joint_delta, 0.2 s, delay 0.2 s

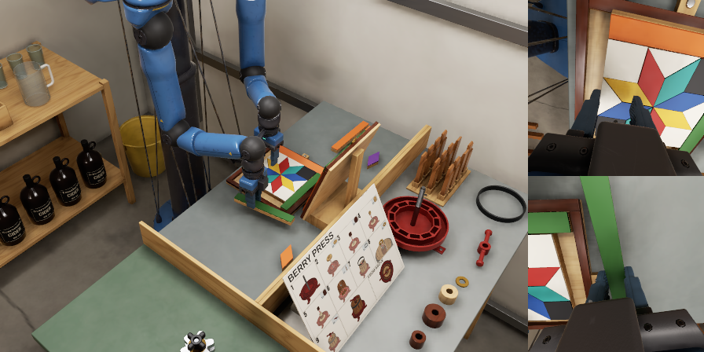R joints -5 0 112 0 -111 -4, 426 -184 63, 1 0 -100, 16 -99 0, 26. L joints -39 -4 115 0 -111 130, 325 12 56, -1 0 -100, 100 0 -1, 45. Torso joints 744. Base. Camera 1226 -1112 1349, -46 56 -69, 77 64 0

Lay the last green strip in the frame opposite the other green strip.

R444455562500478385474 L624481526496494372497 B500500500
